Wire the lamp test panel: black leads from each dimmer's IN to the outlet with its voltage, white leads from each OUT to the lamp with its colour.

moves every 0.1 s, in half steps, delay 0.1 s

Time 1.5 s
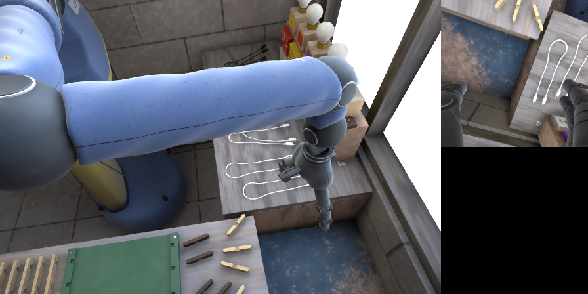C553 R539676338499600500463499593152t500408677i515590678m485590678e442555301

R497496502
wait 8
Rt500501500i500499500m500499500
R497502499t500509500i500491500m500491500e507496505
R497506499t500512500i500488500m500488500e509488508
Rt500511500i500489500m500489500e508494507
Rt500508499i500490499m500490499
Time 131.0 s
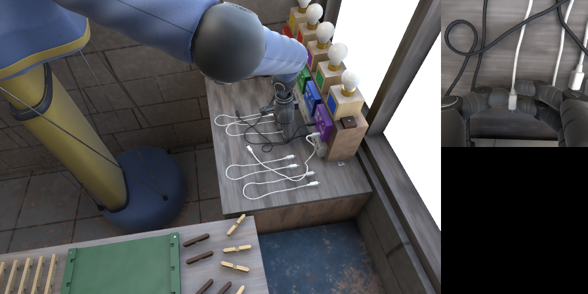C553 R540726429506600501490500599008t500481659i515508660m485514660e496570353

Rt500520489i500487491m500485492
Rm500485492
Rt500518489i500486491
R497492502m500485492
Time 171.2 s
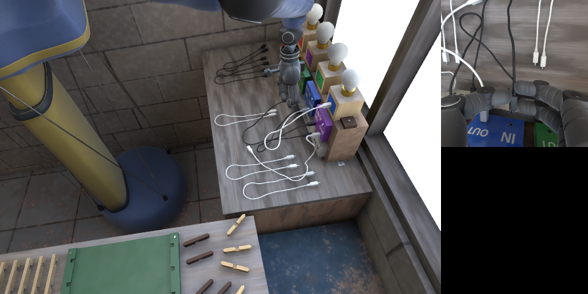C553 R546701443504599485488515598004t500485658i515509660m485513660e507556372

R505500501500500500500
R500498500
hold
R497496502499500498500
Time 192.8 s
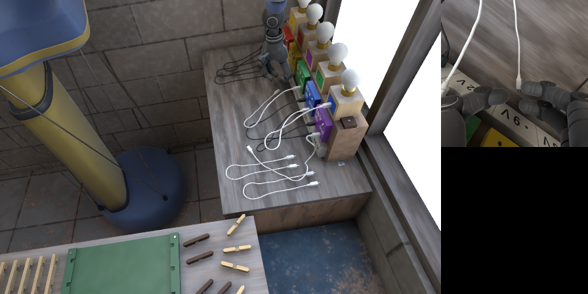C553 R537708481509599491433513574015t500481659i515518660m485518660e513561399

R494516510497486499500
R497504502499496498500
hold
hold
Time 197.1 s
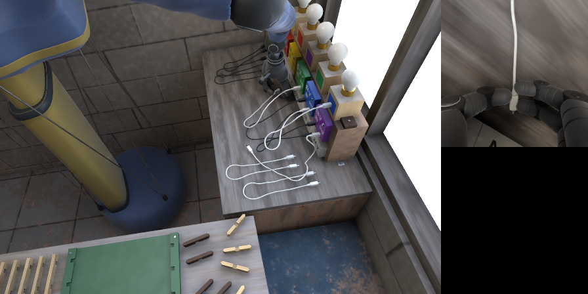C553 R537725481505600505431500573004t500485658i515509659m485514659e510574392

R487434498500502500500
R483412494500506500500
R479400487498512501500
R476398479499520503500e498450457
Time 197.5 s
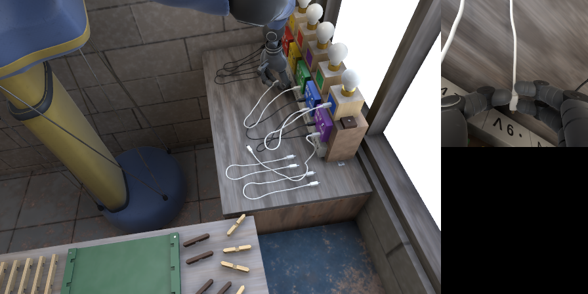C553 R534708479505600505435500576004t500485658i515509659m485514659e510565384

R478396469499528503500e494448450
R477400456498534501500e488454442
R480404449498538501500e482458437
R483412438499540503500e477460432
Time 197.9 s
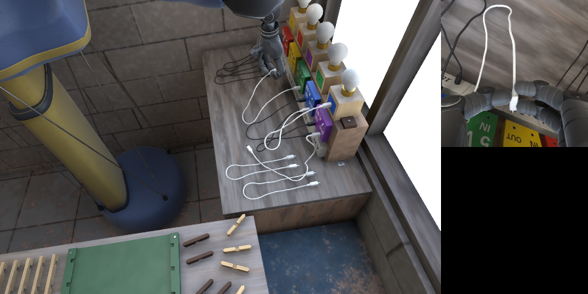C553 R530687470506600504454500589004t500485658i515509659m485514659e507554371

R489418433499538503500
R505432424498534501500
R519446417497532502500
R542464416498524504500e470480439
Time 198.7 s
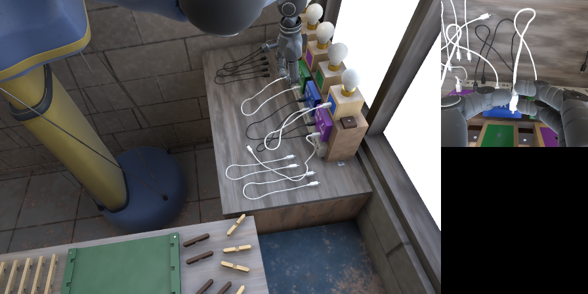C553 R543671440505600502486499599004t500485658i515509659m485514659e496545348

R554508490
R535504501
R520502502
hold
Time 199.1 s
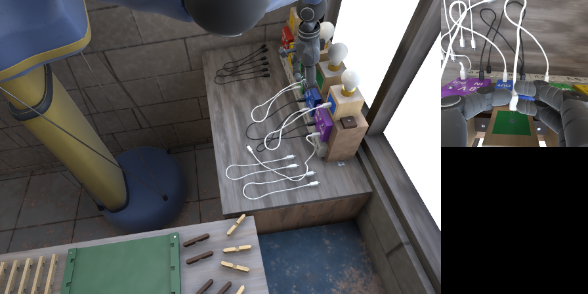C553 R555673437505600501486500599004t500485658i515509659m485514659e498546351

hold
R498496501
hold
hold
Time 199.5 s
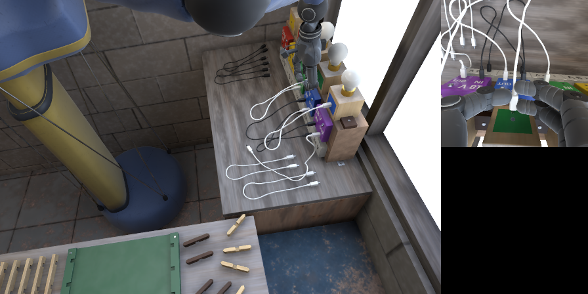C553 R555673437506600501486500599004t500485658i515509659m485514659e498547351

hold
hold
hold
hold
hold
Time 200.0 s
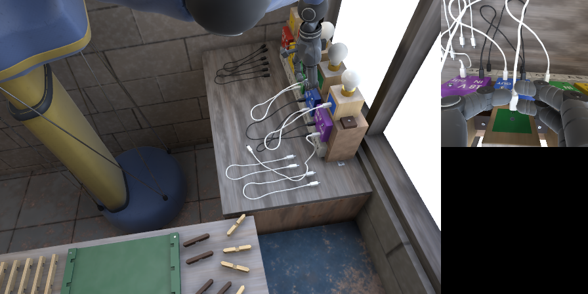C553 R555673437506600501486500599004t500485658i515509659m485514659e498547351

hold
hold
R501496502499500498500
R506498503500500496500
R509498504
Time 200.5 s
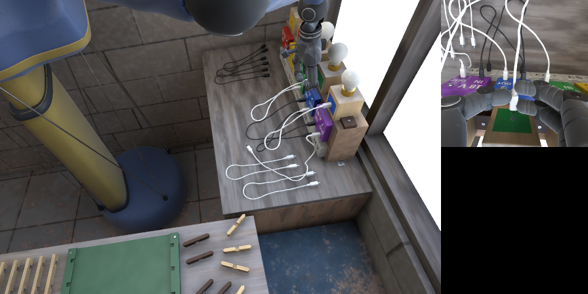C553 R556673438507600501486500599004t500485658i515509659m485514659e498547351

R508496502501500497500
R508496502
R508496502e505498509
R508496502
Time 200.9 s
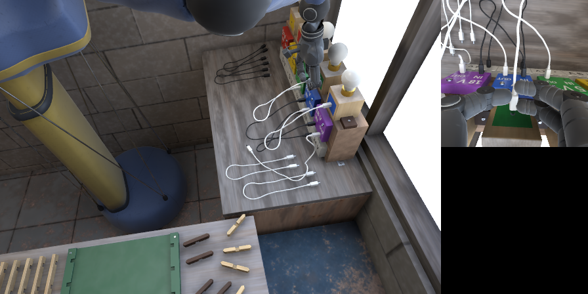C553 R558673438508600501486500599004t500485658i515509659m485514659e498546352

R509496504
R512496505
R514494504
R514494504
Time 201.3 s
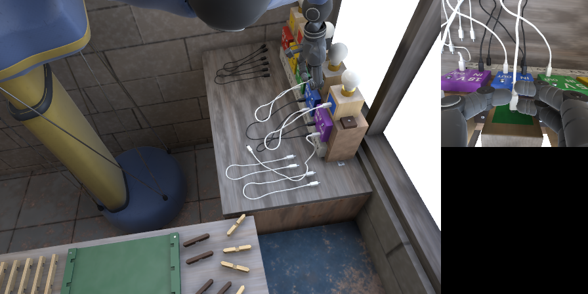C553 R560674438508600501486500599004t500485658i515509659m485514659e499546353

R515494505
R512494505
hold
hold
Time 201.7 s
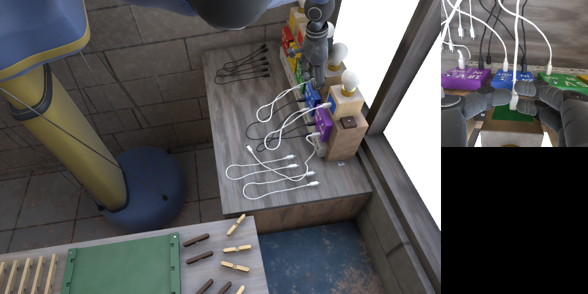C553 R561674438508600501486500599004t500485658i515509659m485514659e499546354

R498498501500500500500
hold
hold
hold
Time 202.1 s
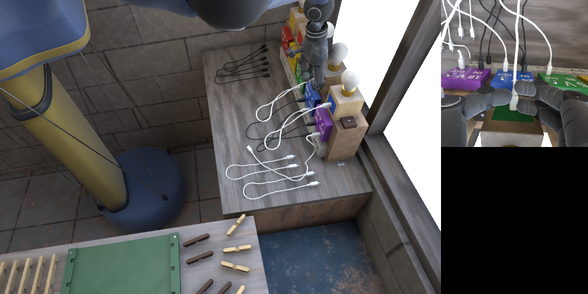C553 R561674438508600501486500599004t500485658i515509659m485514659e499546353

hold
R496496500
hold
hold
hold
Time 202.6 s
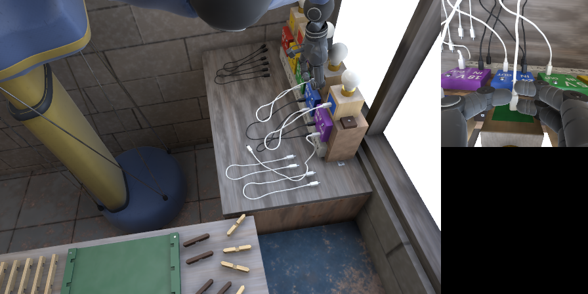C553 R561674438508600501486500599004t500485658i515509659m485514659e499546353

Rt500517490i500487493m500486493
Rt500510494i500494496m500492496
Rt500499499i500505500m500501499
Rt500493501i500511501m500506500
Rt500492501i500512501m500507500
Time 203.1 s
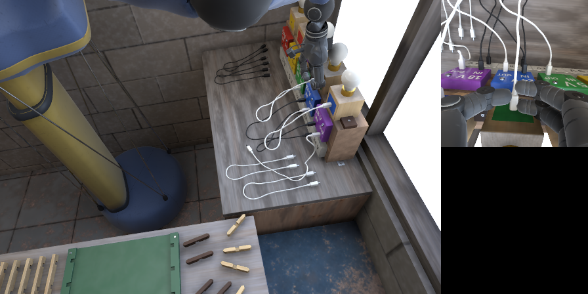C553 R560674438508600501486500599009t500483658i515513659m485516659e499546353

R497496502m500506501
Rt500498500i500504500m500503500
hold
R499496503i500499500m500499500
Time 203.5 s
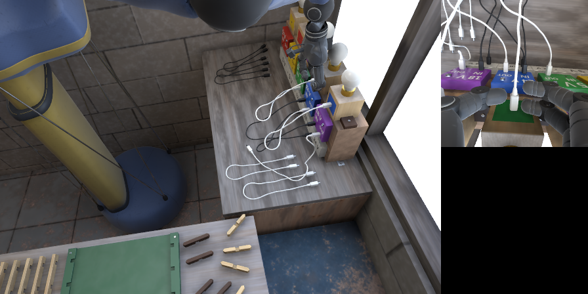C553 R560674438508600501486500599021t500477659i515521660m485521660e499546353

R502496503
R503494501
R496492500
R489486502
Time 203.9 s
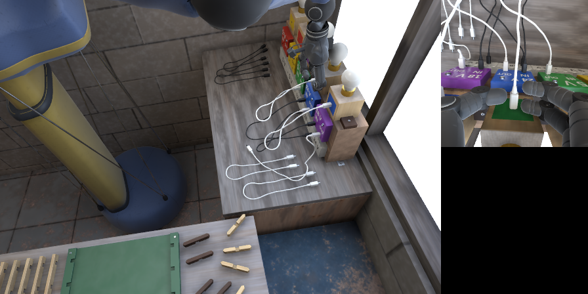C553 R561673438508600501486500599021t500478658i515520660m485521660e499546353

R481476504
R472468511
R456456532
R446454554
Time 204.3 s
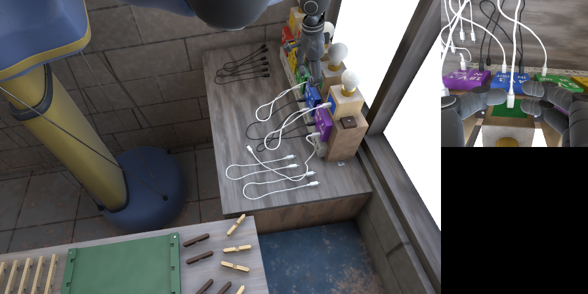C553 R557668440509600501486500599020t500478658i515520660m485521660e498545352

R441468578
R445486596499500503500
R454504605
R460516611500500504500e540506590
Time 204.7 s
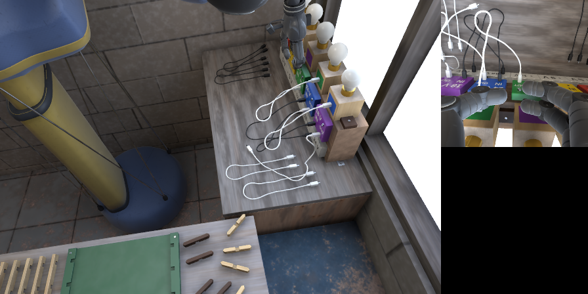C553 R545664460508600501486500599020t500478658i515520660m485520660e504545363

R463528609499498505500e540508602
R468536608500498504500e535520602
R471552602500498504500
R477558592500498504500
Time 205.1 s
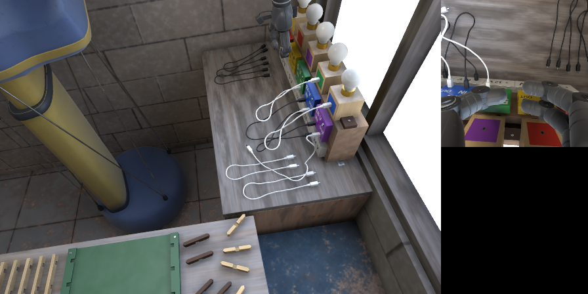C553 R538673483504600500485500599020t500478658i515520660m485520660e512548385

R481574583500500504500
R485586573500500504500
R488594564e504562576
R492598558501498502500e500564572
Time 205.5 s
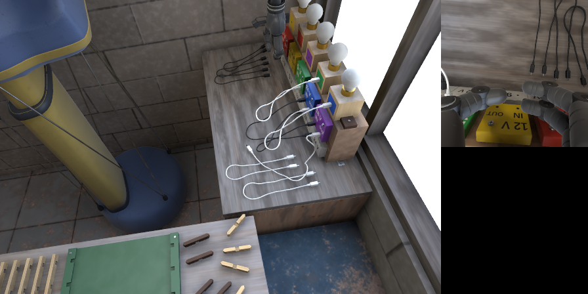C553 R535691499500600499485501599020t500478658i515520660m485520660e514560403

R495594551e497562566
R494586542e494560559
R496560530
R496538516
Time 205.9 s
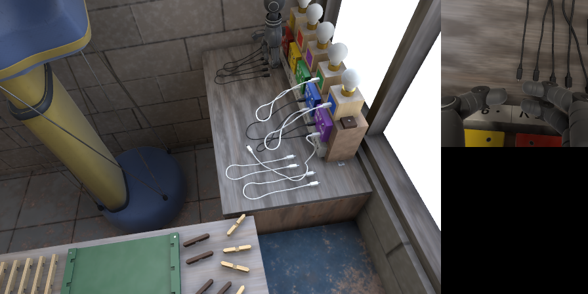C553 R535709509499600499484500599020t500478658i515520660m485520660e514571416

R500514507
R498502501
hold
hold
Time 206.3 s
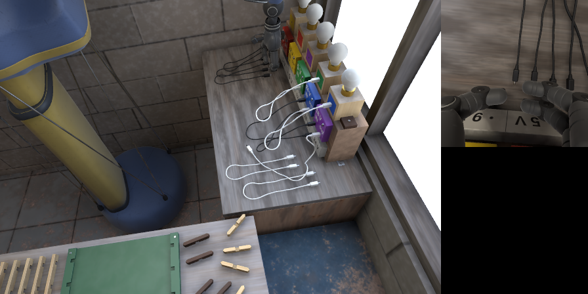C553 R535711510500600500484500599020t500478658i515520660m485520660e513573417

hold
R491508501499500498500
R481520499500500496500
R471534498502502492500
R468542497503502489500
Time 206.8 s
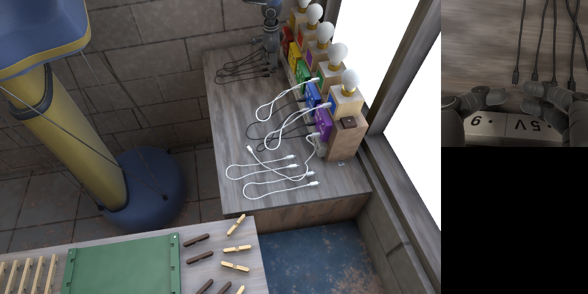C553 R533715510502600500484500599020t500478658i515520660m485520660e513576416

R474540499
R485530502500500496500
R494522501e496514509
R497514499e498508504
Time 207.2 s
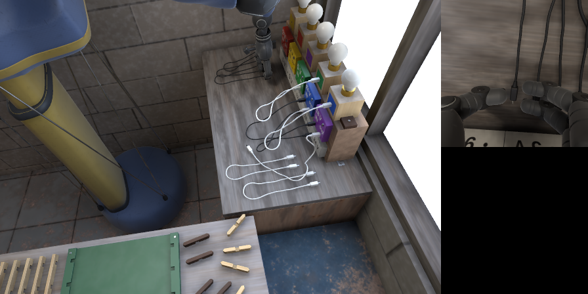C553 R529722509506600501485500599020t500478658i515520660m485520660e512580416

R499504494500504500500e499502494
R496500486500508500500
R499498478500512500500
R499498475500514500500
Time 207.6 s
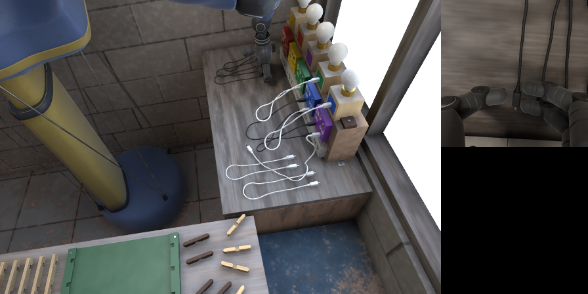C553 R529725507506600500489500599020t500478658i515520660m485520660e511581414

R499500478500512500500
R497500483500510500500
R498502492
R498504501
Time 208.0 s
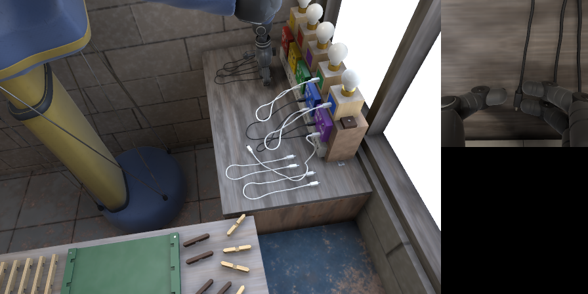C553 R529725503506600500497500600020t500478658i515520660m485520660e511582411

R499506505
R496504505
hold
Ri500501501
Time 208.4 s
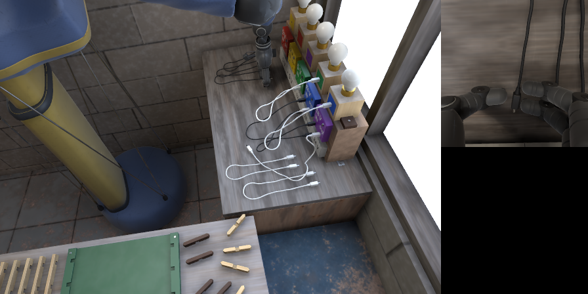C553 R529726503506600500497500600020t500478658i515520659m485520660e511583412

R498498501
hold
Rt500504500i500497501m500496500
R498498504t500505500i500496501m500495500
Rt500505500i500496501
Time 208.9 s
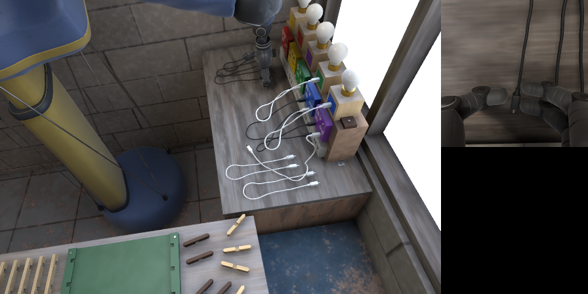C553 R529726503506600500497500600017t500479659i515519660m485519660e511583412

R498500504t500504500i500495500m500495500
R498500504t500503500i500495500m500495500
Rt500503500m500495500
Rt500498500i500496501m500501500
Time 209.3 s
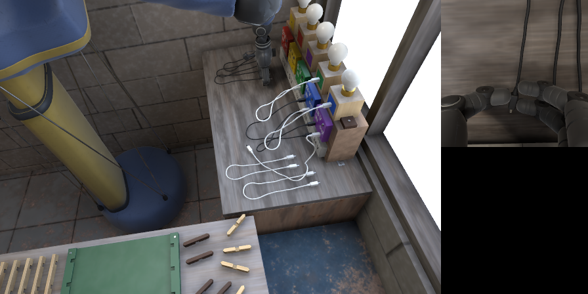C553 R529726504506600500497500600008t500483659i515514660m485514660e511583412

R498500501i500495501
R498500501i500495500
Ri500495500
Rt500502500i500499500m500499500
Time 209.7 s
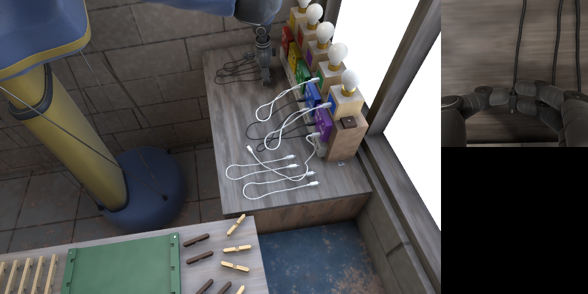C553 R529726504506600500497500600009t500481659i515509660m485515660e511583413

Rt500508496i500496497m500494497
Rt500515492i500491494m500489494
Rt500519489i500486492m500485492
hold
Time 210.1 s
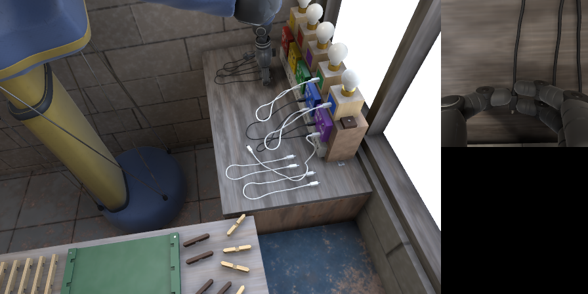C553 R529726504506600500497500600004t500485658i515509659m485514659e511583413

R498496501
R496490498m500485492
R496478493t500517489i500485492
R495460480495500499500
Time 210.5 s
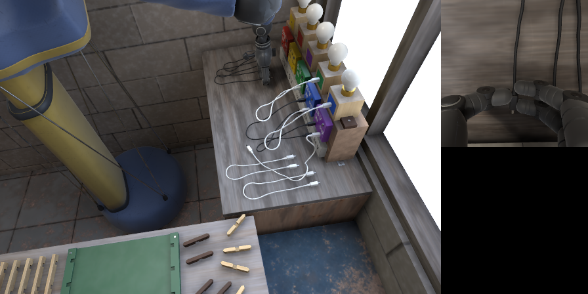C553 R528726504506600500497500600004t500485658i515509659m485513659e511583412

R493448465486498499500e510462506
R494448446469496499500
R498456432455492498500
R506470423444492495500e505476601
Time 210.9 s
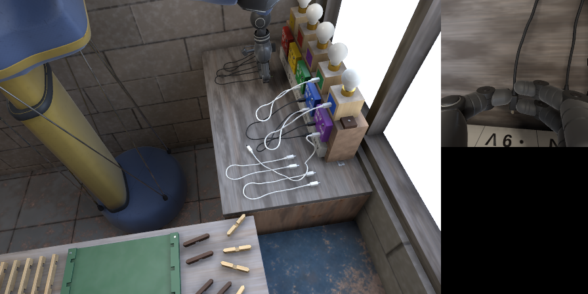C553 R528716494507599486495515599004t500485658i515509659m485513659e513576413

R515482422441492494500e501470638
R531494429446492494500e494462651
R550504439452492493500e483478648
R558512457468496493500e481498615
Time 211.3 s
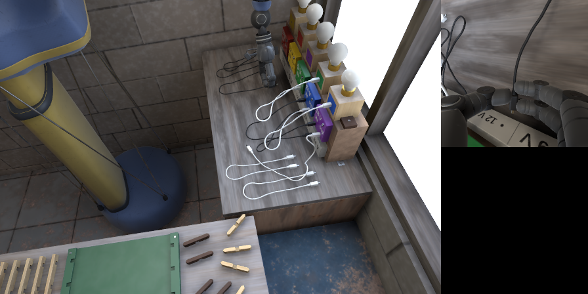C553 R533714477513586451490550586004t500485658i515509659m485513659e513568436

R560516477484498496500e483516567
R547514489e489520536
R526508497497498499500e492520518
R510500501
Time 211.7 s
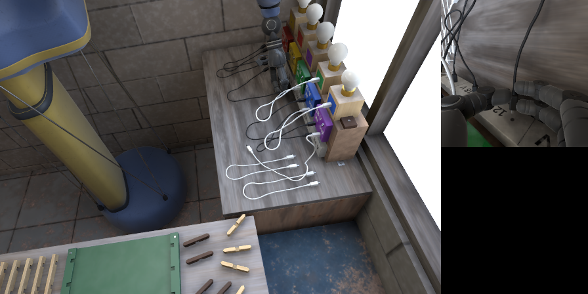C553 R545718472515580442490560579004t500485658i515509659m485513659e511569452

Rt500515491i500488493m500487494
Rt500513493i500490495m500489495
hold
hold
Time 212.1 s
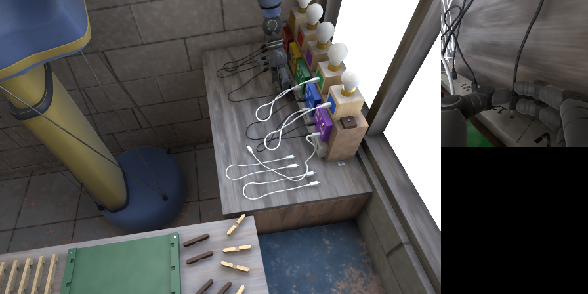C553 R545718472515580441490560579004t500485658i515509660m485513660e510569452

R502498499
R506500499499500498500
R509498499500502496500
R508498502
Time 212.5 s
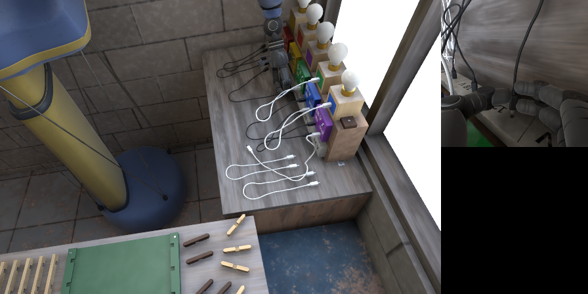C553 R547718472516579441491560579004t500485659i515509660m485513660e510570453

R510496501
R508496502
R508496502
R510496501
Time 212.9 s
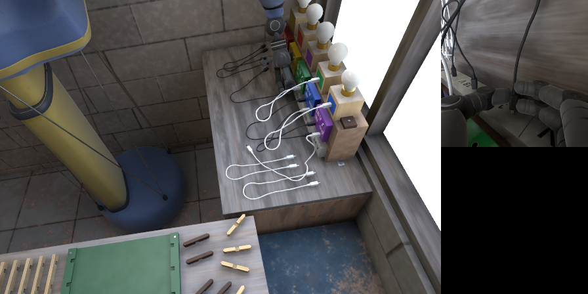C553 R549718472516579441492560579004t500485659i515509660m485513660e510570453

R513496502t500515491i500488493m500487493
R513496502t500517489i500486492m500485492
R515496503t500518488i500485491m500484491
R517496502
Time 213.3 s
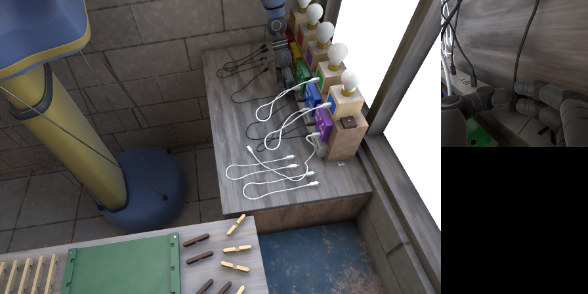C553 R550718472516579441491560579004t500485659i515509660m485513660e510571454

R514494501
hold
R513496502
hold
R513496502500500500500
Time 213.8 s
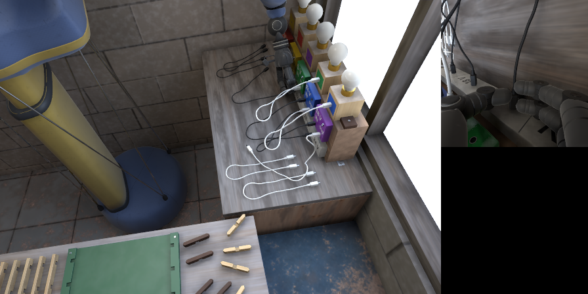C553 R551718472516579441491561579004t500485659i515508659m485513660e510571454

R514494501499500505500
R515492503500502512500
R515492503500502504500
R514496501500502493500
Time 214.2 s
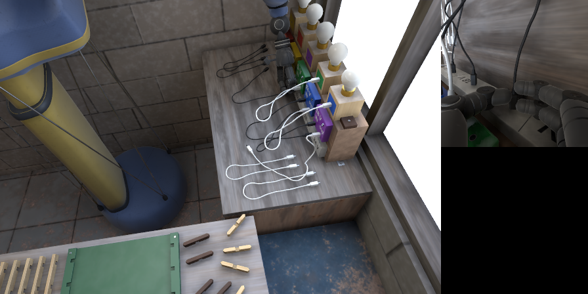C553 R551718472513580441488560579004t500485659i515508659m485513660e509572455

R514498501502502487500
R513500502503502485500
R514498501502502492500
R515494503500502504500
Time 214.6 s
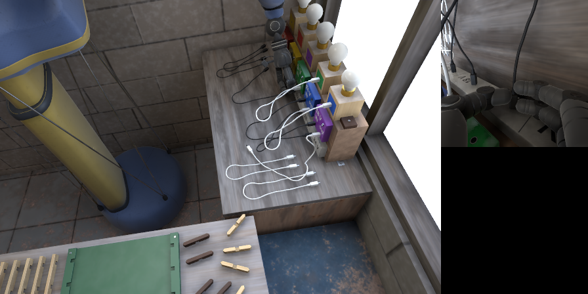C553 R551719472520579442492561579004t500484658i515508659m485513660e510571454

R515494503500504507500
hold
hold
R498498501500500500500
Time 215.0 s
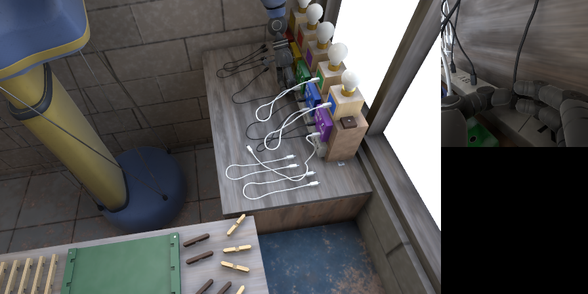C553 R551718472517579441491561579004t500484658i515508659m485513660e510572454

hold
hold
hold
R496496500
